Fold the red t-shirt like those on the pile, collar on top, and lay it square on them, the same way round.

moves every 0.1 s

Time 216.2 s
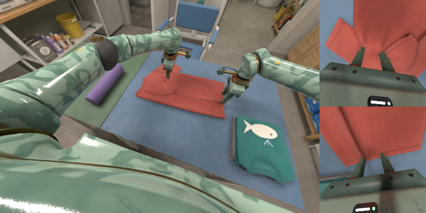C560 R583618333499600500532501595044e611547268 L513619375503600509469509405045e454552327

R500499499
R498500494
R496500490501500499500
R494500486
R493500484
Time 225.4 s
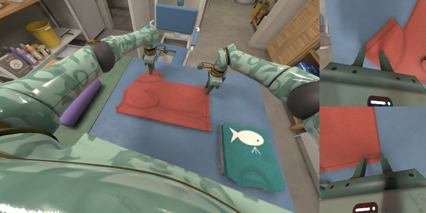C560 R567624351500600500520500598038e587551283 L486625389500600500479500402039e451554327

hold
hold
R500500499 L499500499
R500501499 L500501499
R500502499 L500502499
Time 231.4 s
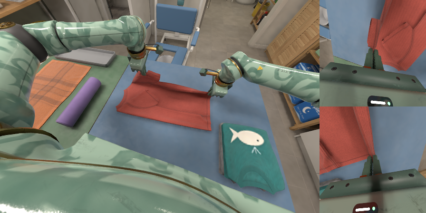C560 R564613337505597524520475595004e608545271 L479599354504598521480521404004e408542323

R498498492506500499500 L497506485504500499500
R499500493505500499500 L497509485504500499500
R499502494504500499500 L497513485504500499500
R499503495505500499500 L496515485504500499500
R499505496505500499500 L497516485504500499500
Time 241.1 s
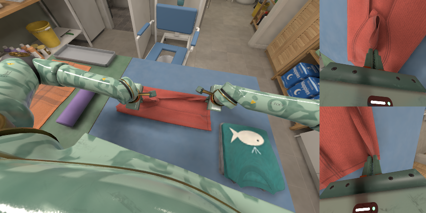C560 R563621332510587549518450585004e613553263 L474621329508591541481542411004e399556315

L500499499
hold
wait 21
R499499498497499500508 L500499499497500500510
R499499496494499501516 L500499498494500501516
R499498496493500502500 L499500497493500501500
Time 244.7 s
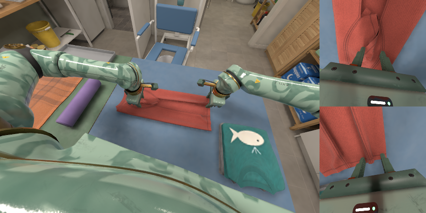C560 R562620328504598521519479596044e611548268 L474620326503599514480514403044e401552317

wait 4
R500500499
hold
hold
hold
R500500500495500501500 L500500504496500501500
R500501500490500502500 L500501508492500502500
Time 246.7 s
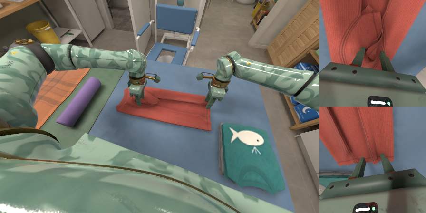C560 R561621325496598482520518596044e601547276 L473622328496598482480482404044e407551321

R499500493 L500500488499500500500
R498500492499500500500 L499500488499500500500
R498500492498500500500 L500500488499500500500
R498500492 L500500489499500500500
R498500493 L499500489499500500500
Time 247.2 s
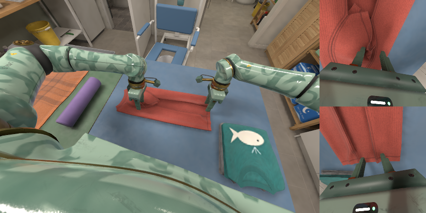C560 R560621321496598480520520596044e602547275 L473622321496598480480480404044e406551320

R499500493 L499500489
R499499494 L500499489
R499499494 L500499489
R499500494 L500500490
R498500493 L500500489
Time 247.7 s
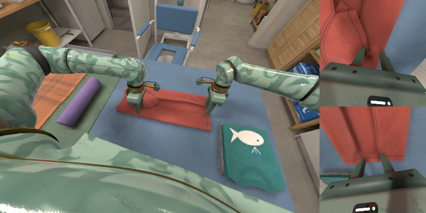C560 R559621318496598480520520596044e604547274 L473622316496598480480480404044e405552320

R499500493 L500500489
R499499494 L500499490
R499499495 L500499491
R499499495 L500499492
R499498495 L500498493
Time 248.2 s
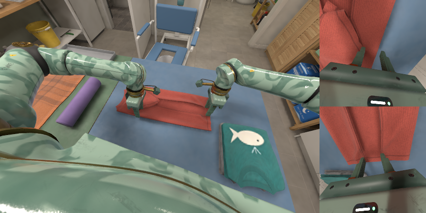C560 R559621315497598480520520596044e606547272 L473622311496598480480480404044e405552320

R499495496501500500500 L500496494501500500500
R499490496502500500500 L500491495502500500500
R499486497 L500487495
R499483497501500500500 L500485496501500500500
R499483498502500500500 L500485496501500500500
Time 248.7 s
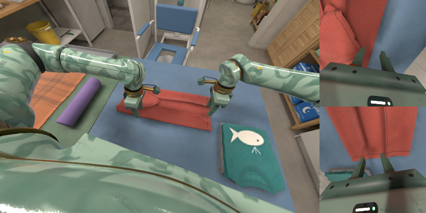C560 R558615313497598483520518596044e608544271 L473616309496598483480482404044e404549320

R500489498 L500490498
R500496499
hold
hold
B500500501
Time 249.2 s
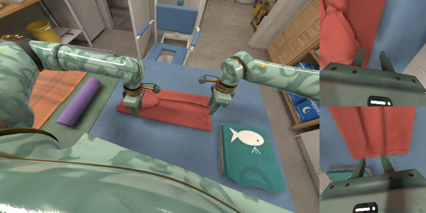C560 R558613313497599483520517597044e609543270 L473614308496598483480482404044e404548320

B500500508
B500501521
B500502535
B501503548
B501504559
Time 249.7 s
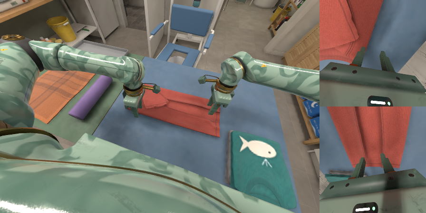C560 R558613313497599483520517597044e610543268 L473614308496598483480482404044e407548322

B501504566
B501504570
L500499499 B501504572
B500504569
B500504564
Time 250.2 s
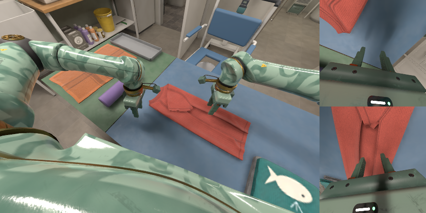C560 R558613313497599483520517597044e610543267 L473614308496598483480482404044e407548322

L500499499501500500500 B500503555
B501502543
L501499499500500500500 B501502530
B500501516
L500500500
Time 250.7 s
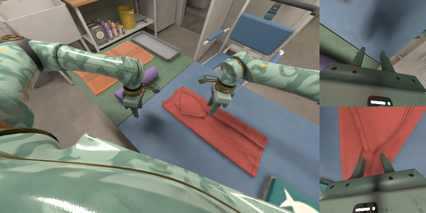C560 R559613313497599483520517597044e609543270 L473614308497598483480483404044e404548320

hold
hold
hold
hold
hold
hold
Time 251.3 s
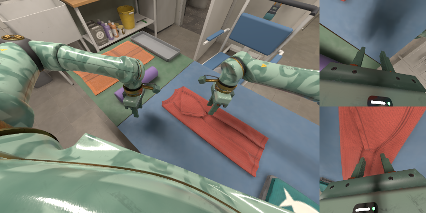C560 R558613313497599483520517597044e609543270 L473614308496598483480483404044e404548320

R500499501500503500500 L502499500500498500500
R500498502501507499500 L505499500501497500500
R500497503501509499500 L506499500501496500500
R500497503501510499500 L507498501501495500500
R500497504501511499500 L507498501501495500500
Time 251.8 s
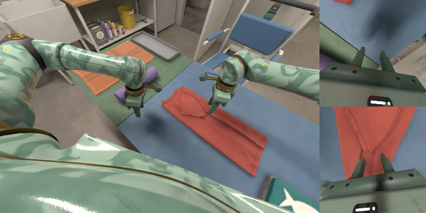C560 R558612314496599485532516593044e609543270 L476614309497599484486484402044e406548321

R500498504502511498500 L508499500501494500500
R499498505502512498500 L508499501502494500500
R499497505501513499500 L509498501502494500500
R499497506501513499500 L509498501502493500500
R498498506502514498500 L509499502502493500500
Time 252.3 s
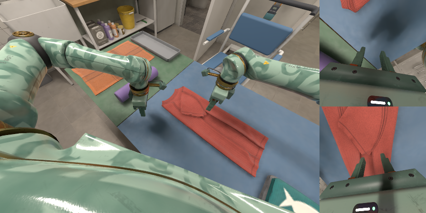C560 R558611317495599488553513584044e609544270 L480613310499599487498487401044e410547323

R498498506502515498500 L510499502501493500500
R498498507502515498500 L510499502501492500500
R497499508502516498500 L511498502502492500500
R497499508502516498500 L511498502502492501500
R497499508502517498500 L511499502502492501500
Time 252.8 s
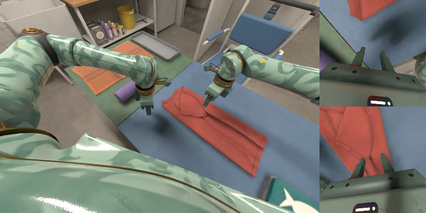C560 R557610321496600493576508565044e607545272 L486613311499599490513490401044e416546326

R496499508502517498500 L511499502502491500500
R496499509502517498500 L511499503502491500500
R495499509502518498497 L511499503502491500500
R495499509502518498500 L512499503503491500500
R496499509502518498500 L511499503503491500500
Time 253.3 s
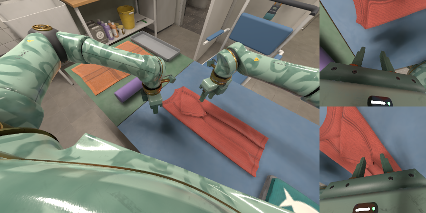C560 R555610326498600497593503535041e604546274 L493613313500600494530494405044e422545328

R495499509502518498500 L511499503502491500500
R494500510502518498500 L511499503502491500500
R494500510502517499500 L511500503502492500500
R494501509501516499500 L511500504502492500500
R493502509500515500500 L511499504502491500500
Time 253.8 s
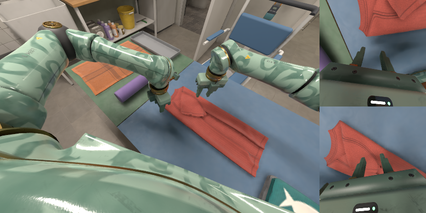C560 R552610332500600500600500503041e599548277 L499613315500600498545498411044e429544329

R492502510500515500500 L510499503502491500500
R491502511501515500500 L510500503502492500500
R491503511501515500500 L510501503501492500500
R491504510500514500500 L509501503500493500500
R491504510500513500500 L509502503500493500500
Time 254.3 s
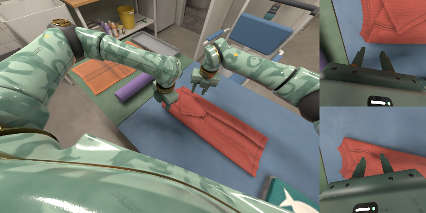C560 R547612338500600500597500475041e592551281 L504613317500600500558500419044e435543330

R491504510501513500500 L509503503500493500500
R491504510501513500500 L508504503500493499500
R490504510500512500500 L508504503500494499500
R491504510500512499500 L507504502500494500500
R492504509501511499500 L506505502500494500500
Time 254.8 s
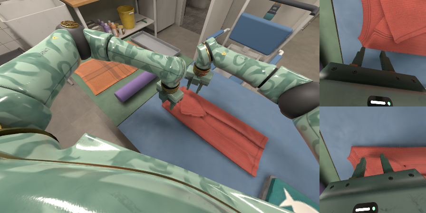C560 R542615343500600499588500452041e584553284 L509615319500600500568500427044e439544330

R492504508501510500500 L507504502500495500500
R492504507500509500500 L506504502500496500500
R493503507500509500500 L505504502500496500500
R493503507501508500500 L505503502500496500500
R494502506501507500500 L505502502501496500500
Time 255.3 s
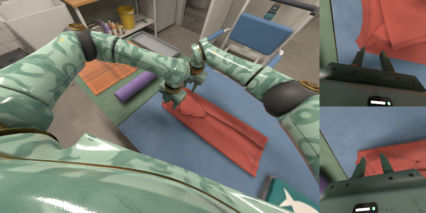C560 R538617348500600500578500437041e576555287 L512618320499600499574500433044e443546330

R497501503
R498500500500501500500
hold
hold
R500502500500500500503 L500503499500500499500
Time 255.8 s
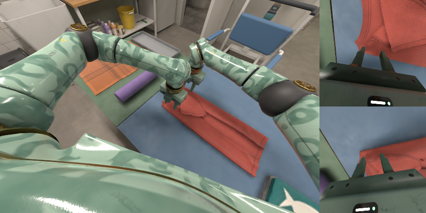C560 R537618349500600500576500435041e574555287 L513618321499600500576501435044e443546330

R500506501 L500506499
R499508500 L499508499
R499509500 L499510499
R500508500 L500509499
R500506500 L500507499
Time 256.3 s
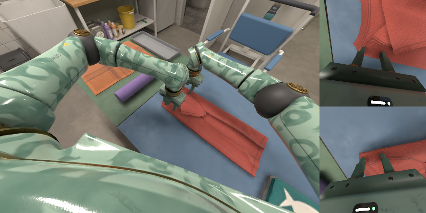C560 R537622349500600500576500434044e573557287 L512623320500600500576500435044e443549329

R499503500500499500500
L499501500
hold
hold
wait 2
R500501500 L500501499
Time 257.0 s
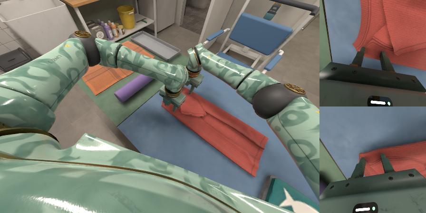C560 R536623349500600500576500435044e572557287 L512624320500600500576500435044e443550329

R500502500 L500502499
R500503499 L500503500
R500503499 L500503500
R500503500 L500503499
R500502500 L500502499
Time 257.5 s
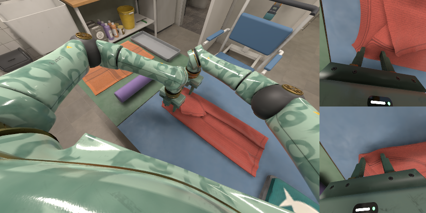C560 R536624349500600500576500435044e571558287 L512626320500600500576500435044e443551329

R500502499 L500503500
hold
R500503500
hold
L500503500
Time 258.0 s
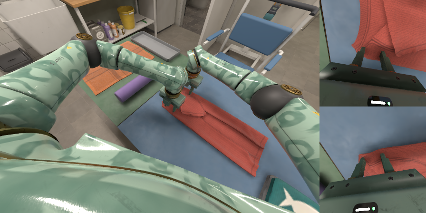C560 R537625350500600500576500435044e571558287 L512626321500600500576500435044e443551329

R500502499500500500496 L500503500500500500497
R501503499 L501503499
R502503499500501501495 L502502498500500500494
R502502498
R502503498500500500496 L502503498500500500496
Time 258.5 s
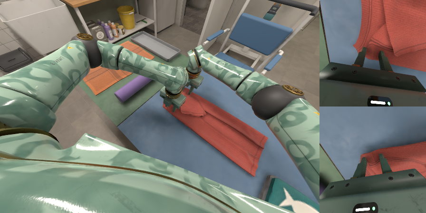C560 R537624349500600500576500435036e572558287 L513626320501600500576500435037e444551329

R503503498
R503503498500500500495 L502503498500500500496
R503503498 L502503497
R502503498500500501496 L502503497499500500495
R503503498
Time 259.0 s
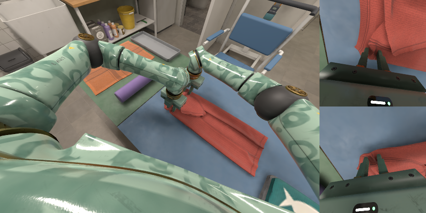C560 R538624348500600500576500435024e574559286 L514626319501600500576499435025e445551329

R503503498500500500496 L502502498500500500496
R503503498 L502503497
R503503498500500500495 L502503497500500500495
L502503497
R502503498500500500496 L502503498500500500495
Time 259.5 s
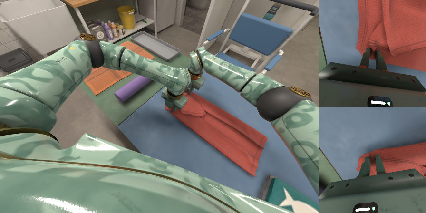C560 R539624348500600500576500435016e576559286 L515626319501600500576500435017e446551329

R503503497 L502503498
R503503497499501500493 L502503497499500500493
R504503497499501500493 L503503497499500500493
R504503497 L503503496
hold
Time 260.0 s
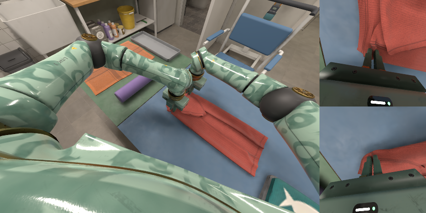C560 R540624346500600500576500435006e578559285 L516626318501600500576499435008e447551329

L501502498
R502503499
L501503499
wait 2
L500503499
hold
L500502499
R503500498 L501499498
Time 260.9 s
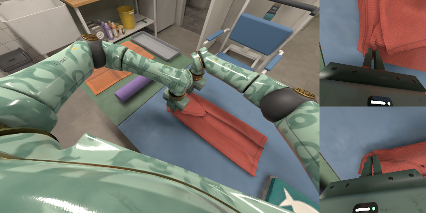C560 R540624346500600500576500435006e578559285 L516626317501600500576499435008e447551329

R504496497 L502496496500500501500
R505493497500500500490 L504492495
R505490496 L504489495
R505488495 L505488494
R507487495 L506487493
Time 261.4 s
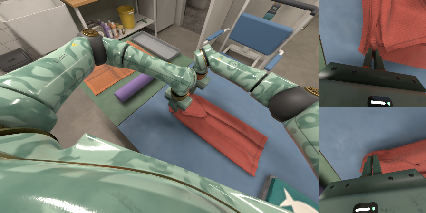C560 R543620344500600500576500435004e582557284 L518621315500600500576500434008e450548329

R508485494 L507485493500499501500
R509484492500500501500 L508484492
R510483490 L510483490501500501500
R512482490501500501500 L512482489501500501500
R513481488501500502500 L514481488501500502500
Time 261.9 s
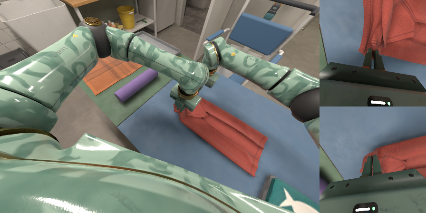C560 R548611340499600501576502435004e592552281 L523613311499600501576502435008e456541329

R514481487501500502500 L514480487501500502500
R515480486 L515480486501500501500
R515479486501501501500 L516479485501500501500
R515479486501500502500 L516479485501500502500
R516478486501500502500 L516479485501500502500
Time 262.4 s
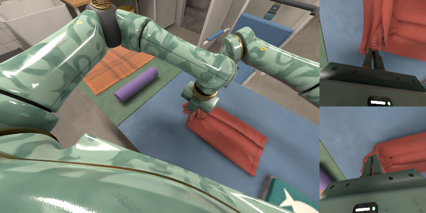C560 R556600333496600504576506435004e604547274 L532601303495600503576506435008e468532326

R516478486501500502500 L515479486502500502500
R516479486502500502500 L515478486502500502500
R516480486502500502500 L516479485501500502500
R516481486501500502500 L516481485501500502500
R515483486501500502500 L515483486502500502500
